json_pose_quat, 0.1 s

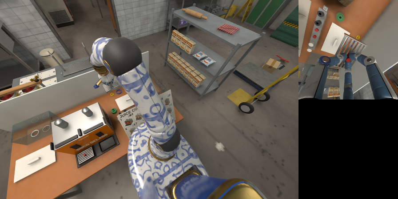R 577 110 307, 26 -3 -97, 97 5 25, 8, tips 0 -12 146, 10 5 146, -11 6 146. Base. Camera 1 116 878, 47 -27 -84, -49 -87 0
{"arm": {"position": [0.577, 0.110, 0.307], "rotation": [0.104, 0.683, 0.718, 0.078], "gripper": 0.008, "thumb": [0.000, -0.012, 0.146], "index": [0.010, 0.005, 0.146], "middle": [-0.011, 0.006, 0.146]}, "base": [0.000, 0.000, 0.000]}

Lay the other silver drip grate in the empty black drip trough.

{"arm": {"position": [0.556, 0.138, 0.310], "rotation": [0.103, 0.684, 0.718, 0.076], "gripper": 0.000, "thumb": [0.000, -0.004, 0.143], "index": [-0.001, -0.001, 0.140], "middle": [-0.001, 0.000, 0.140]}}
